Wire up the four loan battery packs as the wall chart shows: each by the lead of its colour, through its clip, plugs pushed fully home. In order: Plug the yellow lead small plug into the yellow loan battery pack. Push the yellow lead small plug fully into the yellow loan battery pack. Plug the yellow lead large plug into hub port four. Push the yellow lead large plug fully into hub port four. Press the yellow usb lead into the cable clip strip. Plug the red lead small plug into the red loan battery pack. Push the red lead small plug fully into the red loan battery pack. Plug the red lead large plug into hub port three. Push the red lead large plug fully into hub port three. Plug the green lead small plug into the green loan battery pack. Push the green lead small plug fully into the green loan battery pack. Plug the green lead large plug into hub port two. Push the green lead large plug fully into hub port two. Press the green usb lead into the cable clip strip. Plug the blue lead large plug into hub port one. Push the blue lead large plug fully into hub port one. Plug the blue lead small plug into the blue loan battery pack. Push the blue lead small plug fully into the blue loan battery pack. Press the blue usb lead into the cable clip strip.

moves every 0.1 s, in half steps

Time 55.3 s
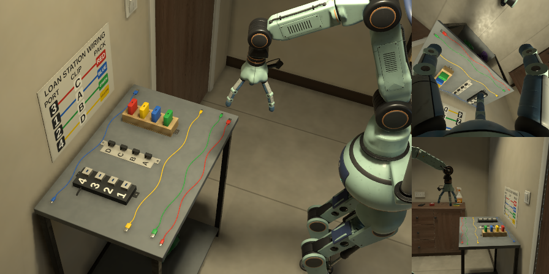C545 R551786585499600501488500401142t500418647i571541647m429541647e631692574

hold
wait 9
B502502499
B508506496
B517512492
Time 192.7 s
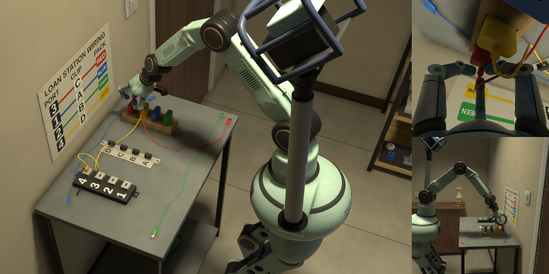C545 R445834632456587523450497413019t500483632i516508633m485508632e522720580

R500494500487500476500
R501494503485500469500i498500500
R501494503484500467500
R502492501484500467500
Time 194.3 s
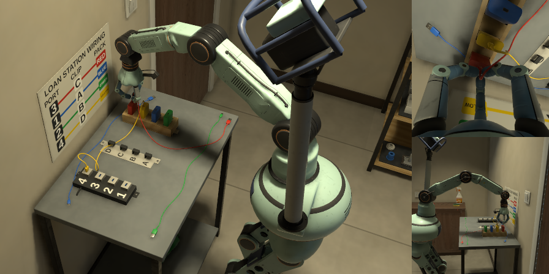C545 R447832631500600501449500414008t500488632i510506633m490506632e512736585

Rt500502499i496498498m503498498
Rt500505497i494496496m506496496
Rt500506496i492495495m508496495
hold
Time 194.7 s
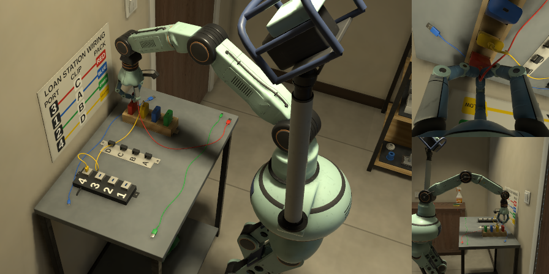C545 R447832631500600501449501414004t500489632i507504631m491505632e512736585

Ri493496495
R500502500
Ri494496495
hold
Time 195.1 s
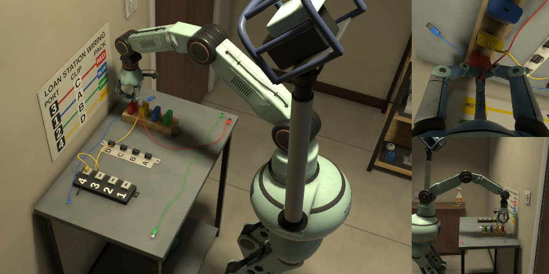C545 R447832631500600501449501414004t500489633i507504632m491505632e512736585

hold
R500502500498492499500t500509494i490494492m511494491
R500502500498486499500t500510493i488493490m513492490
R500502500500482500500
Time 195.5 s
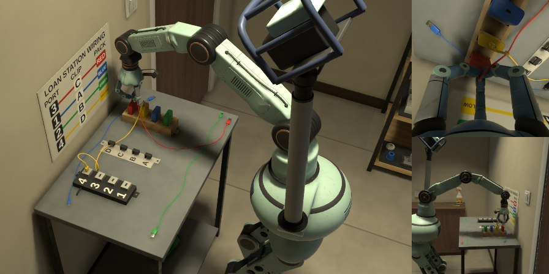C545 R447832631500600500454500411004t500489633i507504632m491505632e512737586

R501502498500482500500t500511493
R501502498500486500500
R500504500500490500500
R500504500500494500500
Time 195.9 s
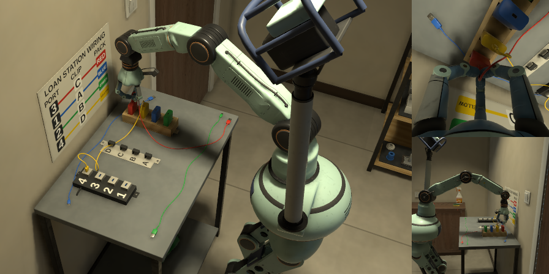C545 R447832631500600500464500407003t500490633i507504632m491506632e512736586

hold
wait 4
R500500500
R500498500
R502498501
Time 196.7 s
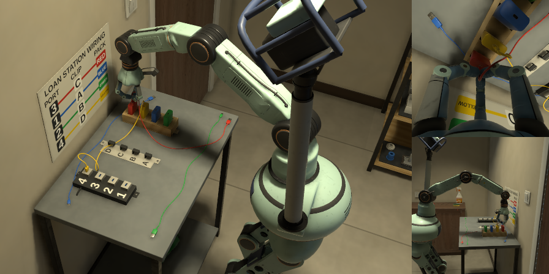C545 R447832631500600500464500407003t500490633i507504632m491506633e512736586

hold
R500498500
hold
hold
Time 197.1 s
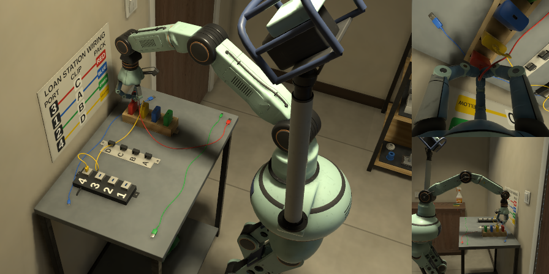C545 R447831631500600500464500407003t500490633i507504632m491506633e513736586

hold
R501500498508500503500
R501498496513502505500
R503498497509502503500
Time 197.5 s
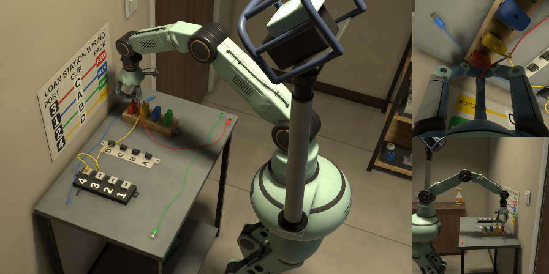C545 R447831631498600505464504407003t500490633i507504632m491506633e513733584

R502500501
hold
hold
hold
hold
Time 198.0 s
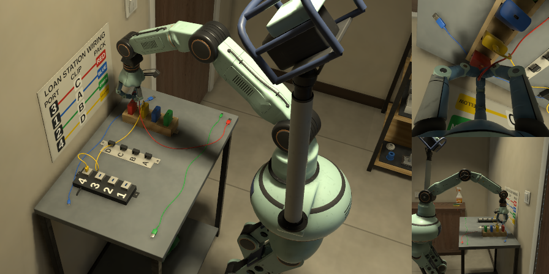C545 R447831631498600506463505407003t500490633i507504632m491506633e514733583

hold
R497502503
R492502504
hold
hold
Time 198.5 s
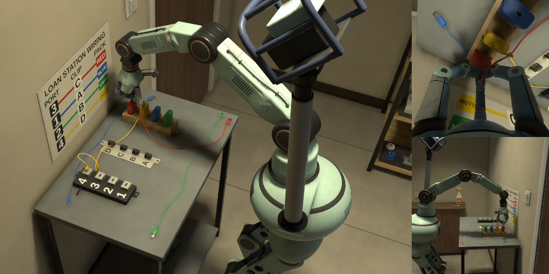C545 R446831632498600506463505407000t500491632i506504631m492504632e513734584

Ri488493490m513493490
hold
hold
R500500500500490500500
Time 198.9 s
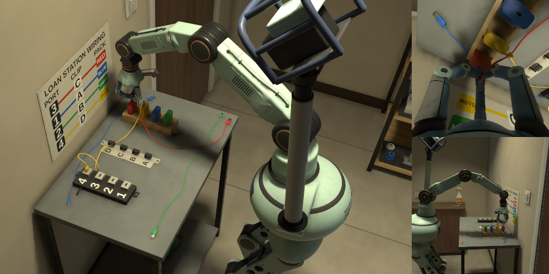C545 R446831632498600506464505407000t500492632i506504631m492504632e513734584

R500500500499478502500
R499500502499474502500
R499500502499474502500
R500502500499474502500
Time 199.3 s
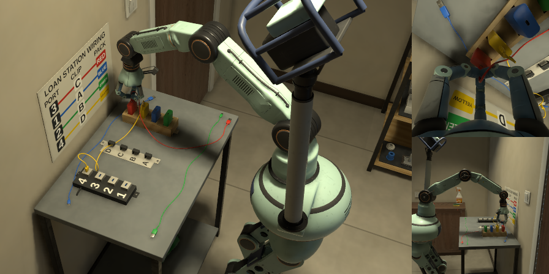C545 R446831632495600505483504402000t500492632i506504631m492504632e514733584

R502502501499476502500
R500502500499484502500
hold
hold
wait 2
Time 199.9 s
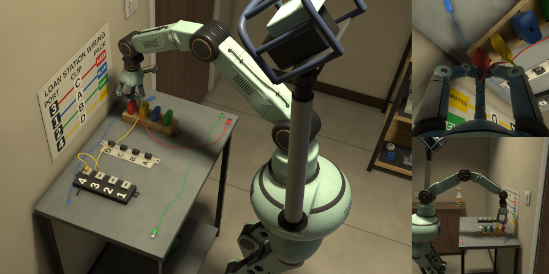C545 R446831632494600505492504400000t500492632i506504631m492504632e514733584

hold
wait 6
R500500500496500501500
R500498500493500502500
hold
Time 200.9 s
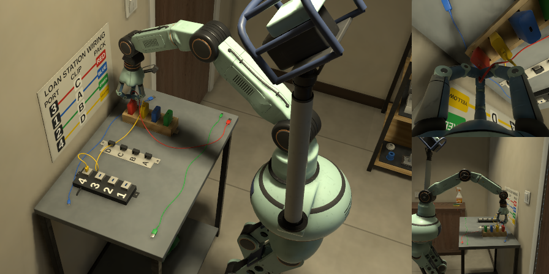C545 R446831632494600503492502400000t500492632i506504631m492504632e514733585

hold
hold
hold
hold
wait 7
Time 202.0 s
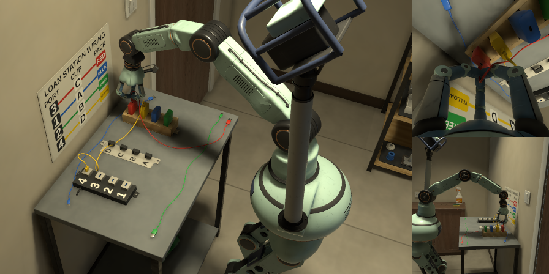C545 R446831632493600502492501400000t500492632i506504631m492504632e514733585

hold
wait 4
R504500499
R507502498
hold
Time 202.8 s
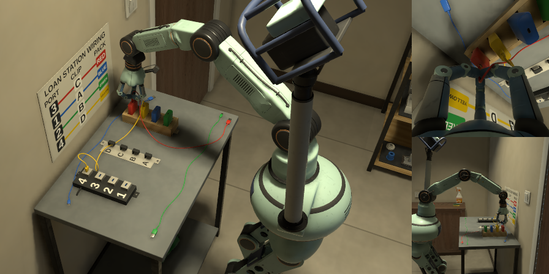C545 R447831631493600502492501400000t500491632i506504631m492504632e515732585

hold
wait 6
R500502500
R500504500
R500506500
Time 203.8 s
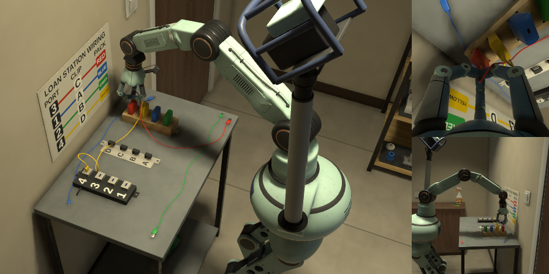C545 R447832632493600502492501400000t500492632i506504631m492504632e515732585

R500506500
R500506500
R500508500
R500510500
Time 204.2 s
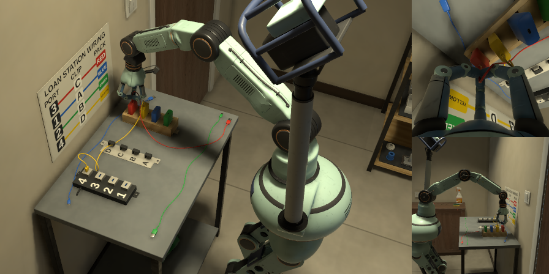C545 R447832631493600502492501400000t500492632i506504631m492504632e515733585

R500512500
R500512500
R500512500
hold
hold
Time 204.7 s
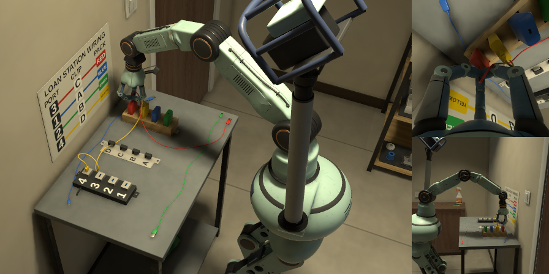C545 R447832631493600502492501400000t500492632i506504631m492504632e514733585

R500512500
R500516500
R500518500
R500518500
R500520500
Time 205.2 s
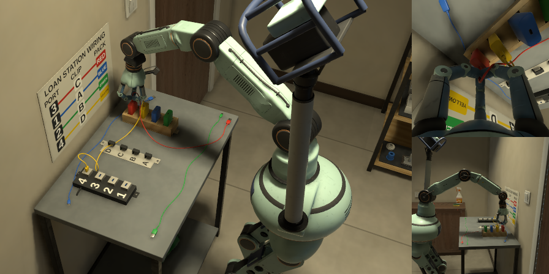C545 R447833631493600502492501400000t500491632i506504631m492504631e514733585

R500518500
R500516500
hold
hold
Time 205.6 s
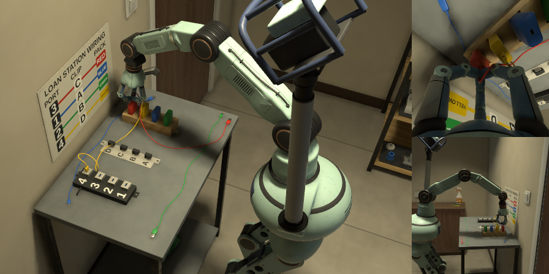C545 R447834632493600502492501400000t500492632i506504631m492504631e514733585

R500510500
R500504500i488493491m513493491
R500502500t500504496i494496495m508496494
Rt500495499i504502499m498502498
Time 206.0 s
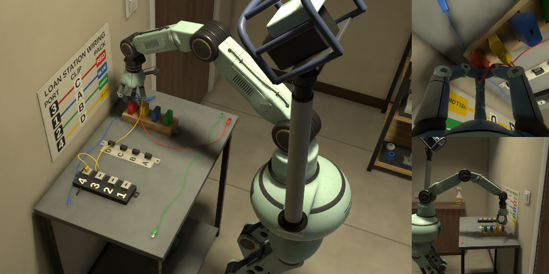C545 R447833631493600502492501400000t500491632i506504631m492504631e514733585

Rt500488502i512506502m491506501
Rt500487502i513508502m489507501
Rt500489502i513507503m490505503
Rt500497500i509505501m496502501
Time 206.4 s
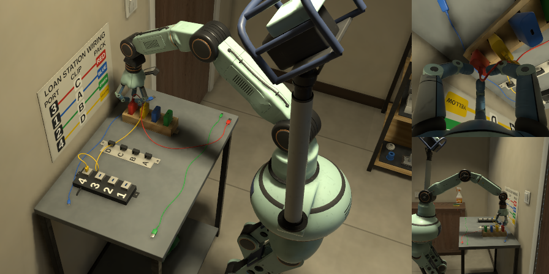C545 R447834632493600502492501400027t500478633i518510632m482510633e514734585

Ri507504501
R498498499
R487484493
R479464488i501500501
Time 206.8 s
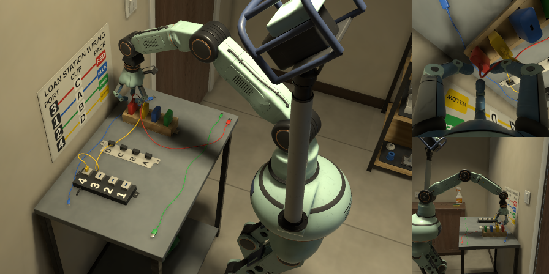C545 R445831631493600502492501400030t500479633i523513633m482511633e514734585

R477438487i497498500
R482422491i496497500
R491428497i496498499
R498444499
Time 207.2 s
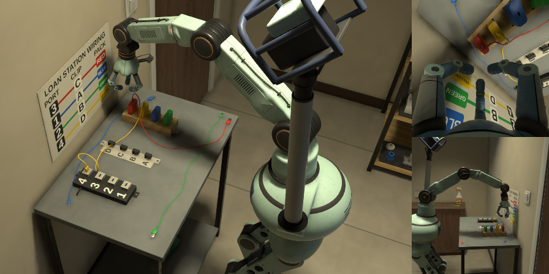C545 R442816629493600502492501400028t500479633i519511633m482511633e515730582

R500470500
R500490500
hold
hold
B500502500
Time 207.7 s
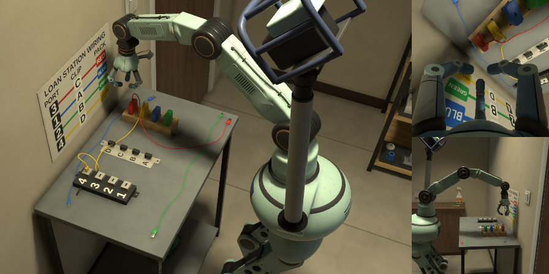C545 R442814629493600502492501400027t500479633i519511633m482511633e516728582

B500508500
B500516500
B501524499
B501528499
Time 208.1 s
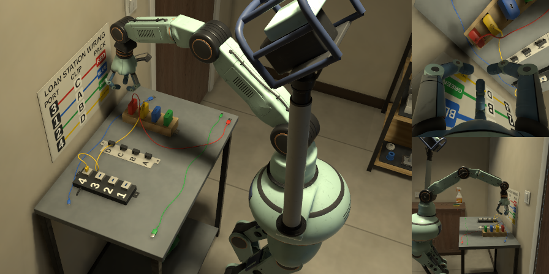C545 R440814624493600501492501400027t500479633i519511632m482511633e513728576

B500529500
B500526500
B501521500
B501514500
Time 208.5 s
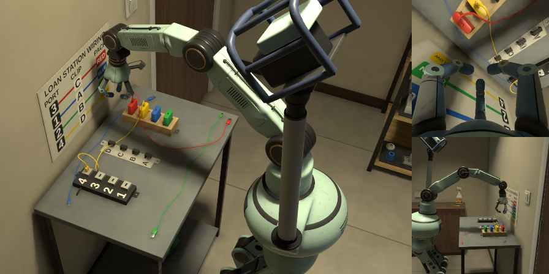C545 R436814613493600502492501400027t500479633i519511632m482511633e509728566

hold
hold
hold
hold
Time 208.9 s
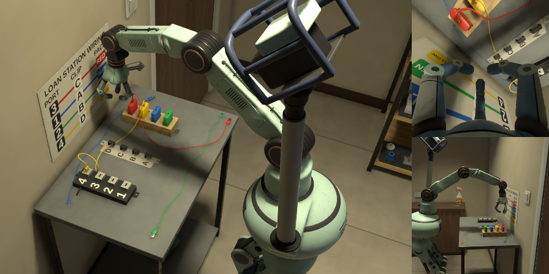C545 R435814612493600502492501400027t500479633i519511632m482511633e508728565

hold
hold
hold
R504500501
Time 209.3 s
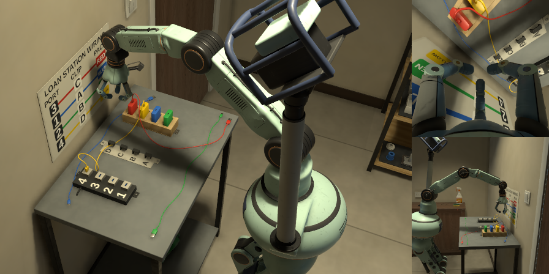C545 R435814612493600502492501400027t500479633i519511632m482511633e508728565

R523502508
R548502519
R574502531
R591502537
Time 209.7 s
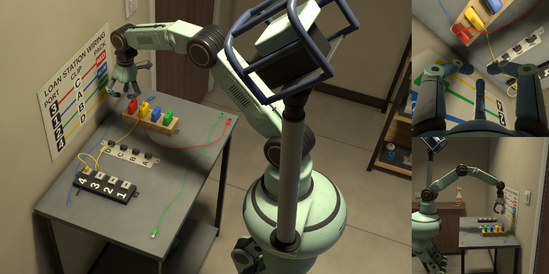C545 R442814615493600502492501400027t500479633i519511632m482511633e514723566

R598504539
R602504541
R601504538
R601506538
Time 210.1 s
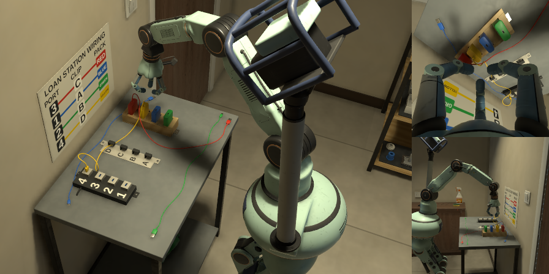C545 R467815624493600502492501400027t500479633i519511632m482511633e525714568

R602508536501502498500
R602510530501506498500
R601512519503508497500
R604516512504512495500
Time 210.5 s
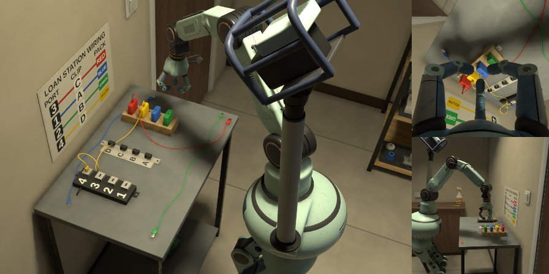C545 R489818630494600503488502401027t500479633i519511632m482511633e534709569

R605522504505516493500
R603524498506516494500
R605524497506518494500
R605526497506518494500
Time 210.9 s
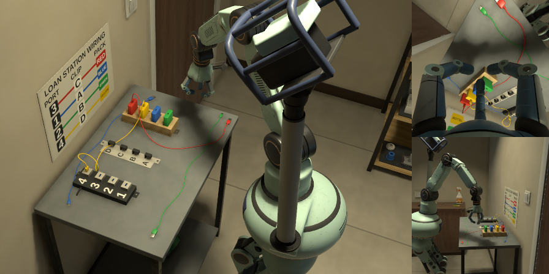C545 R509822631497600507478506403027t500479633i519511632m482511633e542704568

R601530496506518496500
R597538496508518496500
R580556497506514496500
R556570497504510495500
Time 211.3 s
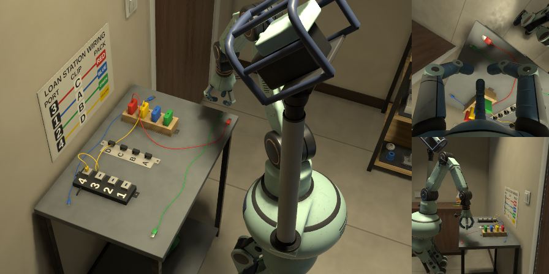C545 R533831630501599512465511407027t500479633i519511632m482511633e548703570

R532574499503506497500
R511566500
R503552499
R500536500
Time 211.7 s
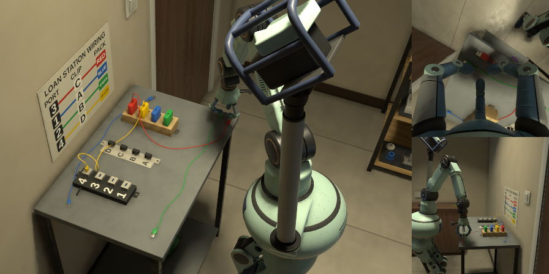C545 R537846630502599513462513408027t500479633i519511632m482511633e546710578

R500528500
R500524500
R500516500
R500508500
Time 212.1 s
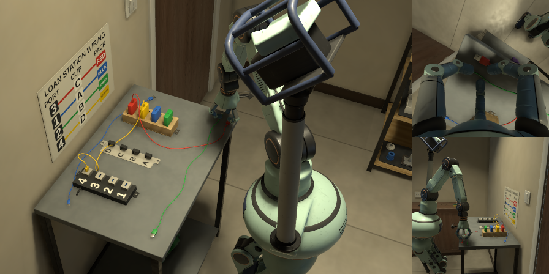C545 R537851630502599513462513408027t500479633i519511632m482511633e544713582

hold
hold
hold
R515514499
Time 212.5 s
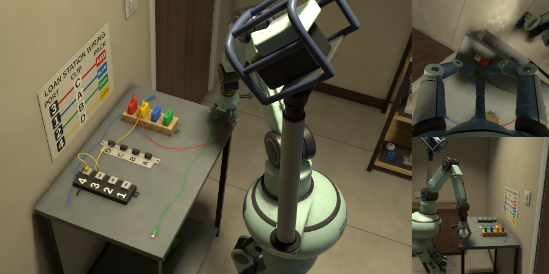C545 R537851630502599513462513408027t500479633i519511632m482511633e544713582

R526526499
R519526500
R506520500
R500514500
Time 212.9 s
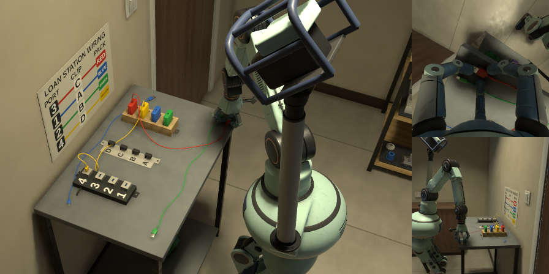C545 R541856630502599513462513408027t500479633i519511632m482511633e545716585

R500510500
R500506500
hold
hold
Rt500503501i496498500m504497500
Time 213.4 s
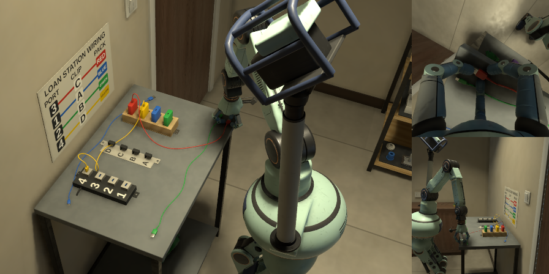C545 R541857630502599513462513408027t500479632i519511632m482511633e545717586

hold
Rt500503501i496498500m505498500
Rt500504500i496497500m504498500
Ri496498500m500500499
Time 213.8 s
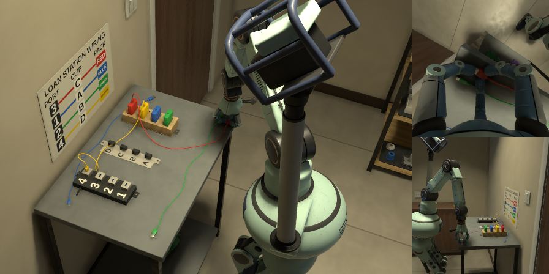C545 R541857630503599514462514408018t500482632i514508633m485508633e545717586

Rt500503500i499500500m500500499
Rt500503500
Rt500501501i499499500
Rt500499500i496498498m504498498
Rt500500499i495497498m505498498
Rt500501500
R500502500i496498498
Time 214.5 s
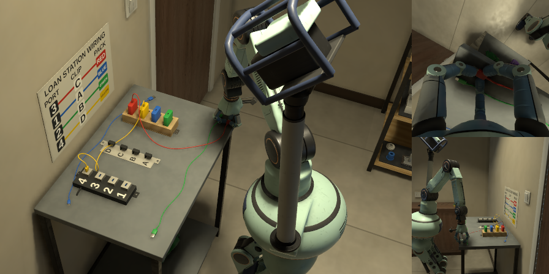C545 R541857630503599513462513408015t500484631i513507633m485507633e545717586

Rm504499498
hold
hold
R498472495
R494440487500502500500
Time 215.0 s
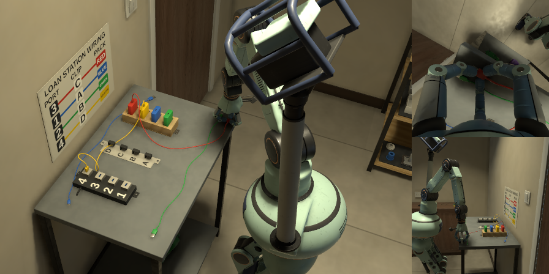C545 R540853629502599513462513408015t500485631i513506633m485507632e545715584

R489410471497514501500
R484396456494528504500
R478390443494542506500
R474394436492552506500
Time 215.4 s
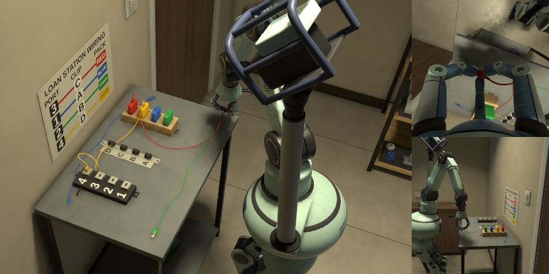C545 R537831619502599510441509420015t500485631i513506633m485507632e549701567

R474398431490554505500
R472396429490556505500
R473396427490558505500
R471400426490560503500
